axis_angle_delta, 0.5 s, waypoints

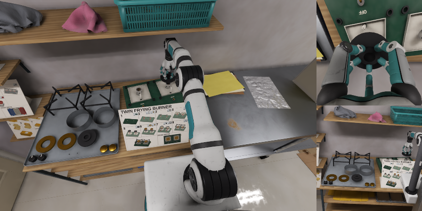R 803 -11 195, -1 0 -100, 81 59 -1, 46, tips 0 -30 146, 31 -9 146, 18 26 146, -19 26 146, -30 -9 146. Base. Camera 19 176 896, 58 -8 -81, -14 -99 0

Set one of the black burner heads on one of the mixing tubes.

position: 0.5 -0.8 -3.4; rotation: -0.34 -0.94 0.10 0.4; gripper: 3.1; thumb: 0.0 2.0 -1.1; index: -2.8 1.0 -1.5; middle: -1.8 -2.3 -1.5; ring: 2.0 -2.1 -1.5; little: 2.8 0.5 -1.4
base: 0.0 0.0 0.0
